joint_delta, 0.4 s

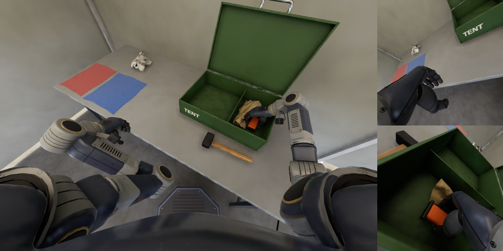R joints 56 47 -49 62 61 -86 -71, 511 -379 32, -7 -12 -99, 53 84 -14, 43, tips 16 18 124, 21 76 126, 4 76 125, -12 77 121, -28 77 110. L joints -36 29 77 132 1 -115 -53, 364 282 160, 0 0 -100, -99 15 0, 43, tips 15 -18 124, 21 -76 125, 4 -76 125, -13 -77 121, -28 -79 110. Torso joints 580. Base. Head 0 57. Camera 103 -1 648, 54 0 -84, 0 -100 0

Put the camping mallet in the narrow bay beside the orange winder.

R500500500500500500500510t500495500i500505500m500505500r500503500l500506500 L500500500500500500500501t500499500i500500500m500500500l500501500 B500500500 E501500
